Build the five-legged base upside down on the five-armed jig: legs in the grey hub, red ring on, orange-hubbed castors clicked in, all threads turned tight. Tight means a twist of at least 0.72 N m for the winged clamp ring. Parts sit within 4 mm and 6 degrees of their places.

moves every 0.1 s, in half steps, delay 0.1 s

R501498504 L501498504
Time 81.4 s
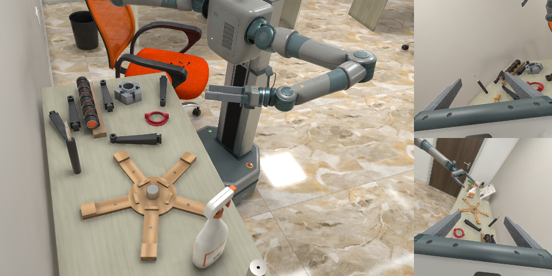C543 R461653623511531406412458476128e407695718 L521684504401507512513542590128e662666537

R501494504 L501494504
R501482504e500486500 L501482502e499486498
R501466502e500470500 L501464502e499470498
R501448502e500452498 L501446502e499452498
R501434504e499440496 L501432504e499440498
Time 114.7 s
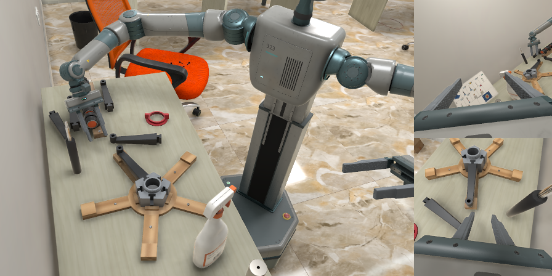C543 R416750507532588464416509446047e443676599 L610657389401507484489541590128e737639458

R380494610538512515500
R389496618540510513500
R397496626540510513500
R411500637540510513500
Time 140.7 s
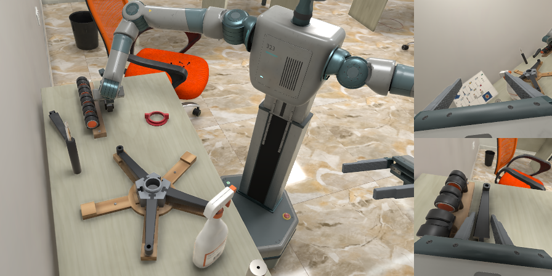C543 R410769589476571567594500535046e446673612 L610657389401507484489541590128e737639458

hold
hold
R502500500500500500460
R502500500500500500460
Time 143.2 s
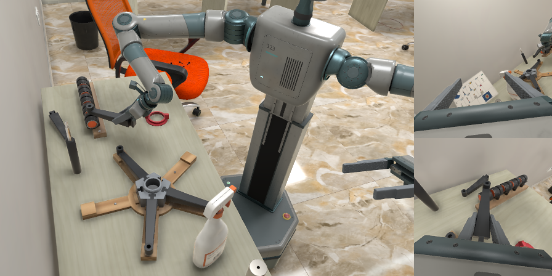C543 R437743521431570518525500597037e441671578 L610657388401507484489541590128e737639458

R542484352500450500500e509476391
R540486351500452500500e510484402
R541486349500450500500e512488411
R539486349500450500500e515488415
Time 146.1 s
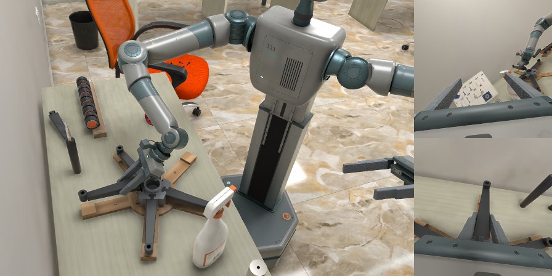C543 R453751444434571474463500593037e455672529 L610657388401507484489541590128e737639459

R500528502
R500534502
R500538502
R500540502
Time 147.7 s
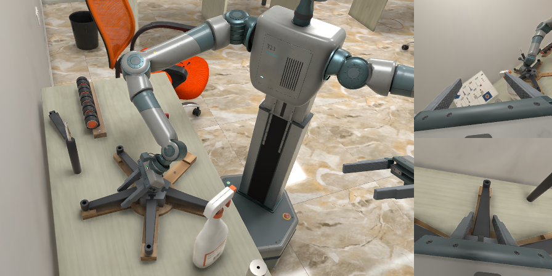C543 R452765444434571474463499593057e457681527 L610657388401507484489541590128e737639458

R501470502e499480494
R496452507500502500500e494468499
R478436532500510498500
R455432563501520496500
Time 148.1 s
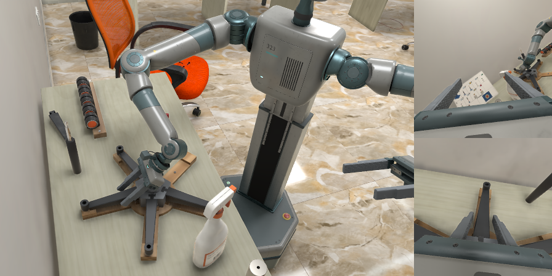C543 R453761443434570474463500593057e457679527 L610657388401507484489541590128e737638459

R430446597501530496500
R415468618501538494500e460478575
R407486628501544494500e464486578
R404494630501546494500e468492577
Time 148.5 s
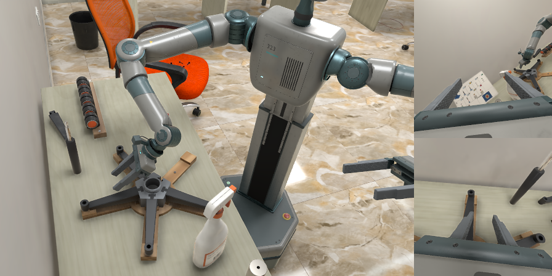C543 R442752458432572485479500598057e449673540 L610657389401507485489541590128e737639459

R402498629501546494500e469492583
R402500629501546494503e473496582
R400500629499546494500e475494582
R400500629499546494500e479496581
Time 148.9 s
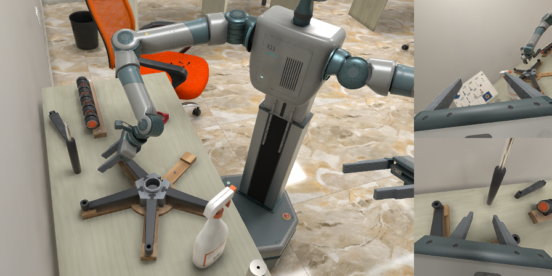C543 R427752478433575503504500600060e445671553 L610657388401507484489541590128e737639459

R399504628499546494500e482496576
R397502626499544496500e485494573
R397504624499544496500
R398502622497544495500
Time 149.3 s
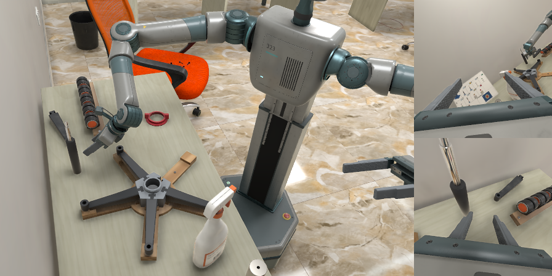C543 R413753495438577516525500597060e442671563 L610657389401507484489541590128e737639459

R396502620497546495500
R397504618497546495500
R393504615497546495500
R392504613497544495500
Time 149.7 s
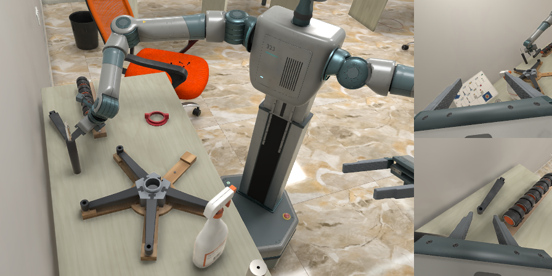C543 R394754516447579531551500586060e441671575 L610657389401507484489541590128e737639459

R390506610497544497500e499500512
R394508605497544497500e501508496
R400506594496540499500e502508484
R412508580496534499500
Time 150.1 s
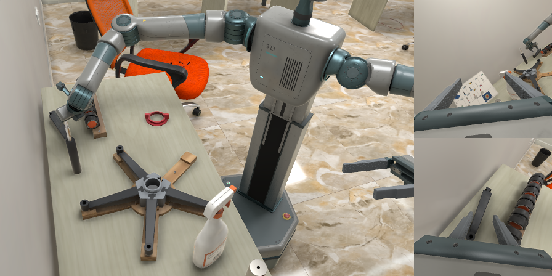C543 R377755533458581542570499571060e441672576 L610657389401507484489541590128e737639459

R437514557496524499500
R461518534498514500500
R482516516
hold
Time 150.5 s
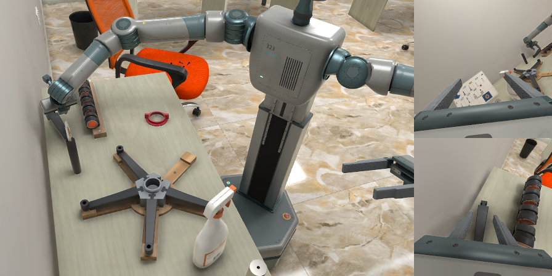C543 R367757542465582546579500561060e442674573 L610657389401507484489541590128e737639458

R500502502
hold
hold
hold
hold
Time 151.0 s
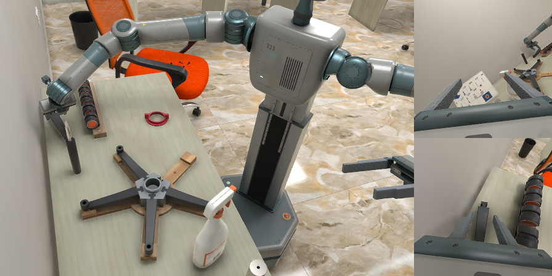C543 R366758542465582546579500561060e442674573 L610657389401507484489541590128e737639458

R502498499
hold
R504498499
hold
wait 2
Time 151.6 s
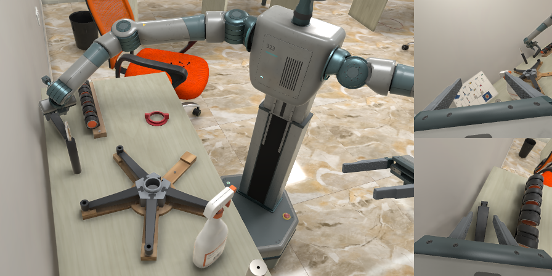C543 R367758542465582546579500561060e442674573 L610657389401507484489541590128e737639458

R502510500500502500500
R502522500
R502538500
R502546500
R501550502
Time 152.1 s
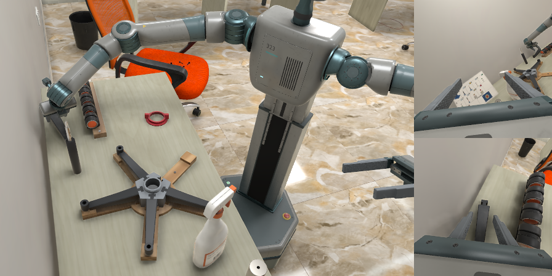C543 R367762542466582546580500560060e442677571 L610657389401507484489541590128e737639458

R502546500498500500500
R501536502
R501524502
R500514502
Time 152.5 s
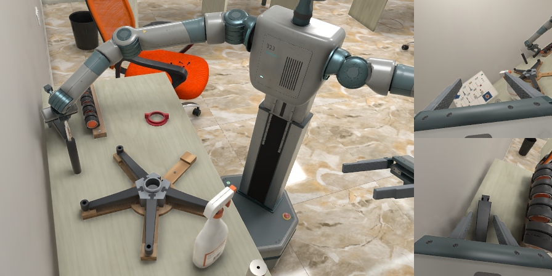C543 R367769542466582546580500560060e443681569 L610657389401507484489541590128e737639459

hold
hold
R502498500500500500460
R502498500500500500460
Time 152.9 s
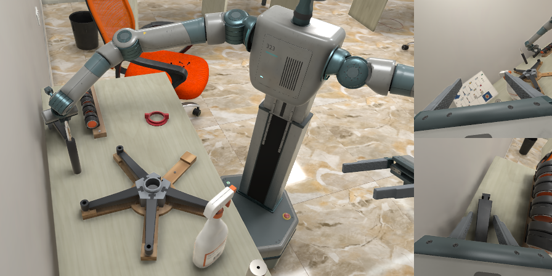C543 R367771542466582546580500560060e443681568 L610657389401507484489541590128e737639459

R502498500500500500460
R501498502500500500490
R501494502500500500490
R502480500500496500490
R505458497500490500500
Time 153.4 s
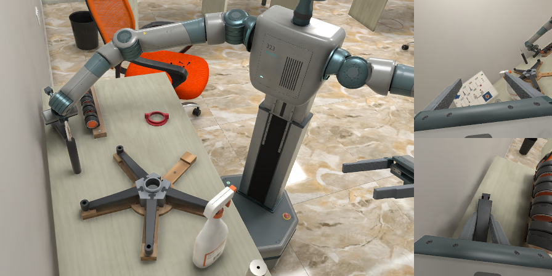C543 R367771542466582546580500560035e443681568 L610657389401507484489541590128e737639459

R520434486500478500500
R539418474500466500500
R563420457500458500500
R583434443500452500500
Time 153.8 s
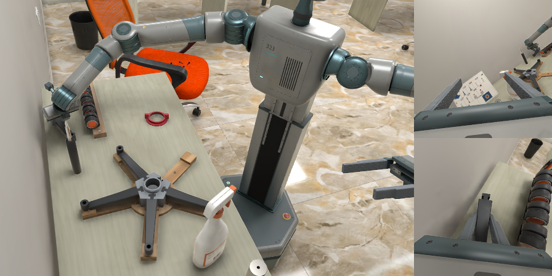C543 R370761539460582541572500570035e441673579 L610657389401507485489541590128e737639459

R598456432500452500500
R607472428500450498500e499478533
R611482427500450498500e499484520
R615486430500450498500e499488512
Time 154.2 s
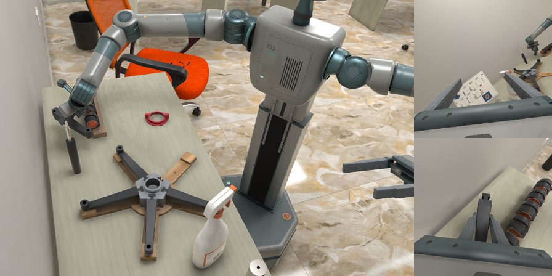C543 R385754528450582529551500586035e441669586 L610657389401507484489541590128e737639458

R617488430500450498500e500492510
R618488433500450498500e500496502
R620488435500450498500e499492496
R621488438500450498500
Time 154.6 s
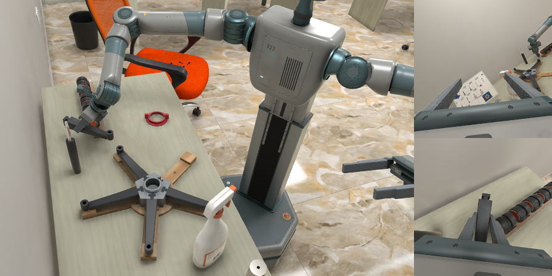C543 R400752518445582517529500596035e441668587 L610657389401507484489541590128e737639458

R621488438498450500500
R623488438498450500500
R623488440500448500500
R625488440500448498500e499498469
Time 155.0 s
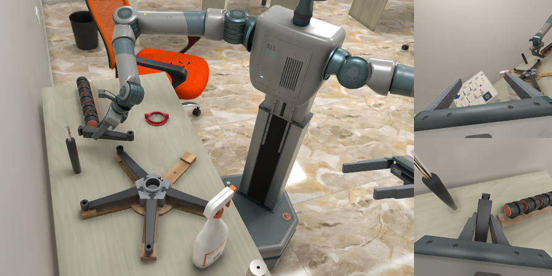C543 R422750507442582499498500600035e441668585 L610657389401507484489541590128e737639458

R624488442500448498500
R624488442500450498500
R626488443500450500500
R628490443500450500500e500502447
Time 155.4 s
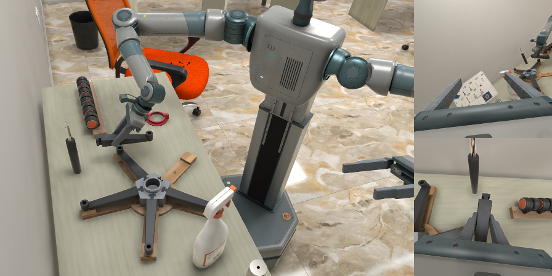C543 R441748497445582483470500596035e441668579 L610657389401507484489541590128e737639458

R628490445498450500500e503500441
R628490445499450498500
R629492448500450498500
R629494448500450498500
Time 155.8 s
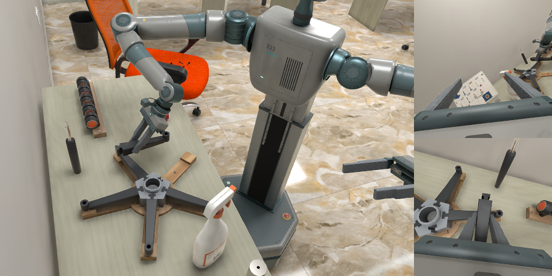C543 R461747488451582469446500584035e441669570 L610657388401507484489541590128e737639458

R629496450500450500500e511506425
R626498451498450500500e516506424
R617502457498454500500
R600508466500460498500
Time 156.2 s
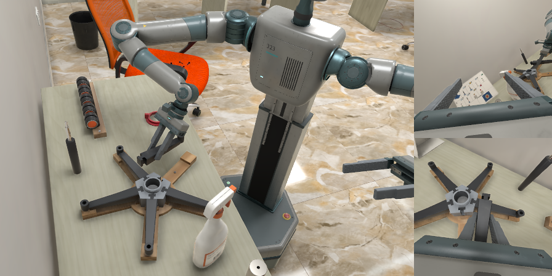C543 R481747479462582457425500566035e443670558 L610657388401507484489541590128e737639458

R571514477500472498500
R542520489
R519518496
R506512499498496500500
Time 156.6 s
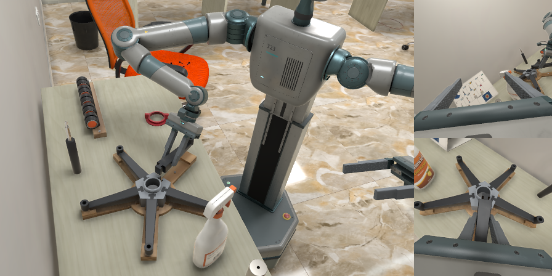C543 R492749475468582452416500555035e445672553 L610657388401507484489541590128e737639458

hold
hold
R499498504500500500500
hold
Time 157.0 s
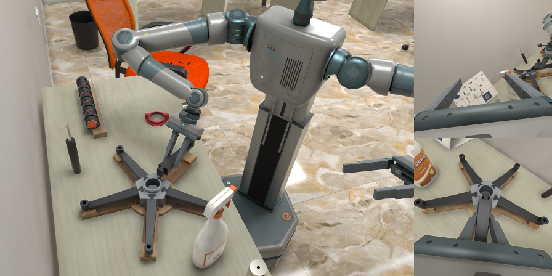C543 R493750475470582451415500553035e445674553 L610657388401507484489541590128e737639458

hold
R498504501
R498508501502502500500
R497516503e502502492
R499522504
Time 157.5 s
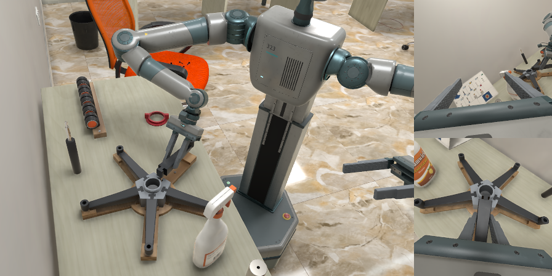C543 R493752475469582452416500554035e445674552 L610657388401507484489541590128e737639458

R499530504
R499538504
R499540504
R500542502
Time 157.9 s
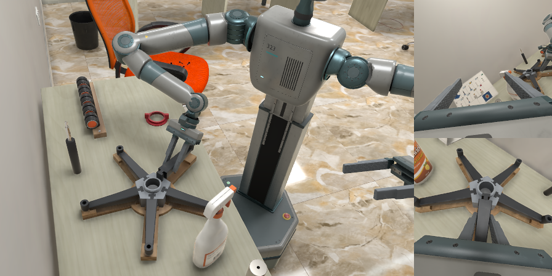C543 R493757475469582453416499554035e446677552 L610657388401507484489541590128e737639458

R499540504
R499538504
R499530504e502514499
R499522504
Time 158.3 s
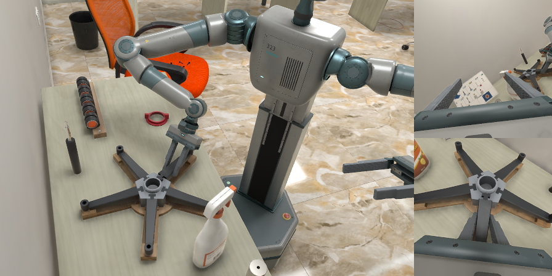C543 R493763475469582452416499554035e447682552 L610657388401507484489541590128e737639458

hold
hold
hold
R500502502500500498522
R500500502
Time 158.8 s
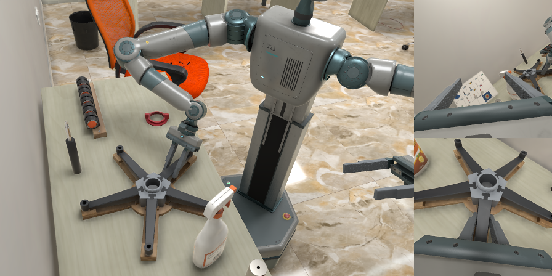C543 R492765475469582452416500554035e447682552 L610657388401507484489541590128e737639458

hold
R500492502
R501474504
R500454508502498500500
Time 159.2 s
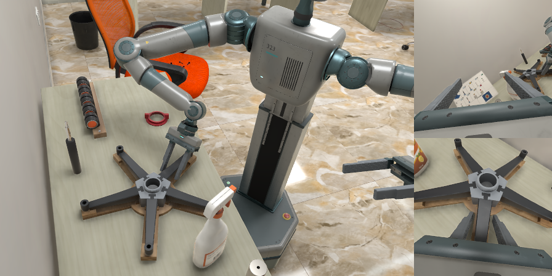C543 R492765475469582452416500554057e447682553 L610657388401507484489541590128e737639458

R492436533507490496500e479438538
R481432565516480491500
R470450604524472487500
R464474631528466486522
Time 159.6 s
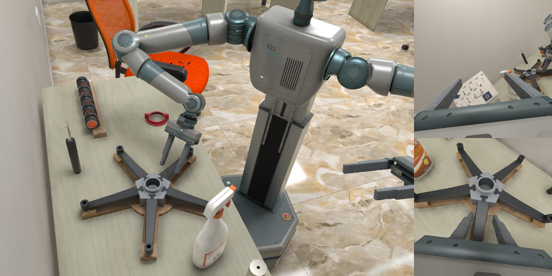C543 R492757478473584454414499550057e444675557 L610657388401507484489541590128e737639458

R464496648530464484500e483440671
R465506652532462487528e495450665
R466510654533462489500e505458657
R468512655533462489523e515470649
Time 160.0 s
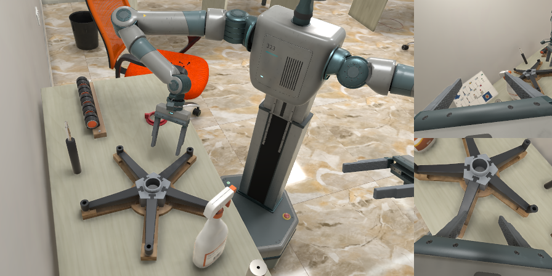C543 R486754500487592464406499533103e440664583 L610657389401507485489542590128e737638458

R468512657535462492500
R467514659534462494500
R467512661536462496500
R467512661535464498500
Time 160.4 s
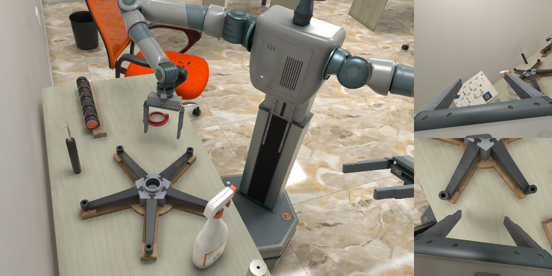C543 R480757527498598482401500510126e445660612 L610657389401507484489541590128e737639458

R466508656531468499500
R467508652525474500500
R470506641
R474506621
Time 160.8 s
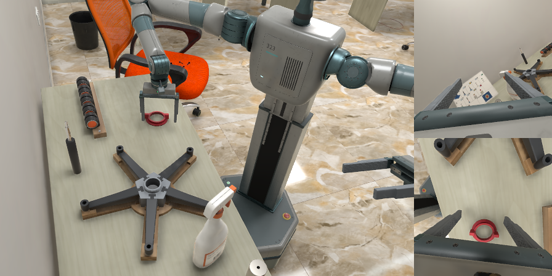C543 R474758551500600497400500493126e454663633 L610657389401507485489541590128e737639458

R482512588
R488518553
R494516525
hold
